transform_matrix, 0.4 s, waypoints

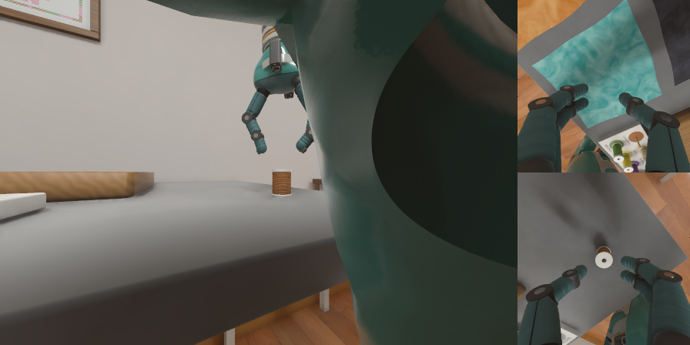R 330 -275 86, -1 0 -100, -87 -49 1, 48, tips 0 -33 145, 12 32 146, -12 32 146. L 549 456 121, 1 -1 -100, 63 -77 1, 43, tips 0 31 145, 12 -30 146, -12 -30 147. Base. Head -43 0. Camera 150 -61 39, 74 -68 0, -68 -74 0
right matrix: 0.490 -0.872 -0.010 0.330 -0.872 -0.490 0.001 -0.275 -0.005 0.008 -1.000 0.086; gripper: 0.048; thumb: 0.000 -0.033 0.145; index: 0.012 0.032 0.146; middle: -0.012 0.032 0.146
left matrix: 0.775 0.632 0.007 0.549 0.632 -0.775 -0.006 0.456 0.001 0.009 -1.000 0.121; gripper: 0.043; thumb: 0.000 0.031 0.145; index: 0.012 -0.030 0.146; middle: -0.012 -0.030 0.147
base: 0.000 0.000 0.000
head: -0.743 -0.001

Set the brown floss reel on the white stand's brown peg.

right matrix: 0.489 -0.872 -0.010 0.331 -0.872 -0.489 0.002 -0.274 -0.006 0.008 -1.000 0.060; gripper: 0.040; thumb: 0.000 -0.030 0.144; index: 0.012 0.029 0.146; middle: -0.012 0.029 0.146
left matrix: 0.775 0.632 0.007 0.549 0.632 -0.775 -0.006 0.456 0.002 0.009 -1.000 0.121; gripper: 0.044
